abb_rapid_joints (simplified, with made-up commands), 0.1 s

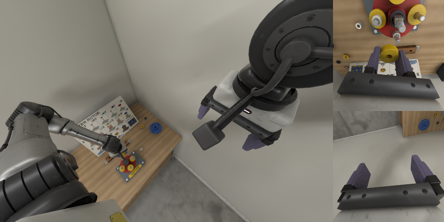R joints 133 14 -100 103 -49 83 -97, 379 27 742, 0 0 -100, 0 100 0, 94. L joints -17 77 -50 123 30 -50 135, 156 398 169, 0 0 -100, -96 28 0, 37. Torso joints 703. Base. Camera 213 47 960, 41 37 -83, 67 -74 0
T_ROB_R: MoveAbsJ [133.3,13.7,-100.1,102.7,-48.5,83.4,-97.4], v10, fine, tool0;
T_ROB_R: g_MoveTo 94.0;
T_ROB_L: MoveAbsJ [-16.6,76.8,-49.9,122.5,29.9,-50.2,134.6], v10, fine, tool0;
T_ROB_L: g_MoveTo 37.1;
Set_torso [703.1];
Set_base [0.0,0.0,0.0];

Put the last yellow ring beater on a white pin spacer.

T_ROB_L: MoveAbsJ [-19.7,77.8,-49.9,125.5,25.7,-50.5,140.1], v200, fine, tool0;
T_ROB_L: g_MoveTo 31.1;
Set_base [-0.1,0.0,0.0];
